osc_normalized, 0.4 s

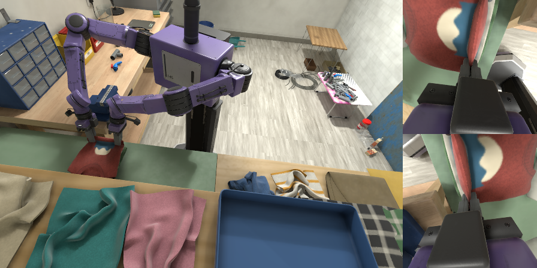R 484 -291 854, 20 19 -96, 88 40 26, 8. L 430 -175 853, 29 0 -96, -88 -40 -26, 7. Base. Camera 795 459 1686, -58 -29 -76, -51 86 6

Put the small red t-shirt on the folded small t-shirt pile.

[-0.014, -0.009, -0.022, 0.000, 0.000, 0.000, 0.90, -0.012, -0.011, -0.019, 0.000, 0.000, 0.000, 0.89, 0.000, 0.000, 0.000]
